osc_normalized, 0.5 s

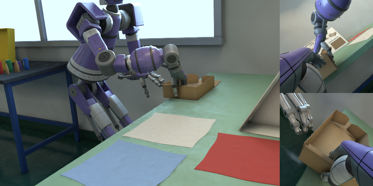R 537 -166 821, 0 -13 -99, -1 99 -13, 4, tips 17 43 123, 22 62 124, 4 62 123, -13 62 120. L 384 -115 819, 59 -15 -80, -77 21 -61, 96, tips 15 12 123, 21 -106 124, 4 -106 125, -12 -107 122. Base. Camera 1123 -1445 1228, -51 82 -27, 86 51 -8

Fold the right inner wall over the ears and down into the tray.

[0.000, 0.000, 0.000, 0.000, 0.000, 0.000, 1.00, 0.000, 0.000, 0.000, 0.000, 0.000, 0.000, 0.000, 0.000, 0.000, 0.000, 0.000, 0.000, 0.049, 0.001, 0.005, 0.000, 0.000, 0.000, -1.00, 0.000, 0.000, 0.000, 0.000, 0.000, 0.000, 0.000, 0.000, 0.000, 0.000, 0.000, 0.000, 0.000, 0.000, 0.000]
